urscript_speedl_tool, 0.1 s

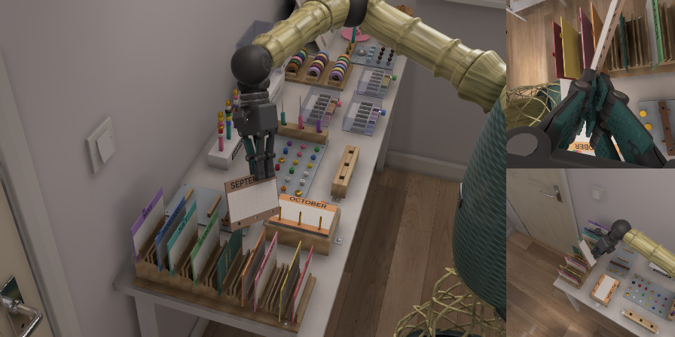R 30 835 1004, 11 86 -50, -68 43 59, 2. Base. Camera 1091, 1 64 77, 100 -1 0

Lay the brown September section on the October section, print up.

speedl(in_tool([-0.112, 0.000, 0.011, 0.36, 0.38, 0.46]), a=5)
rq_move(255)
set_base([0.000, 0.000, 0.00])
